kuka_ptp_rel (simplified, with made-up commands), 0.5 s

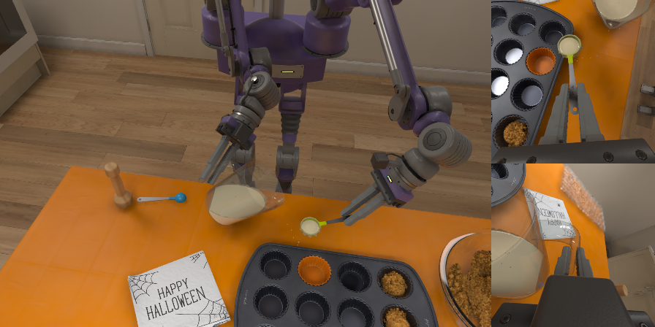R joints -23 42 141 -62 50 25, 658 -63 149, 82 -38 -42, 1 -74 68, 9. L joints 17 59 110 37 87 92, 679 246 103, 17 -56 -81, -93 -36 6, 12. Torso joints 325. Camera 1175 108 756, -68 -12 -72, -17 99 0

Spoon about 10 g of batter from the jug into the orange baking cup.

R: PTP_REL {A1 7.37, A2 -2.53, A3 2.35, A4 14.58, A5 -9.19, A6 -2.35}
R: GRIP(0.3)
L: PTP_REL {A1 -1.24, A2 -0.48, A3 4.20, A4 -4.06, A5 -11.73, A6 15.35}
L: GRIP(8.2)
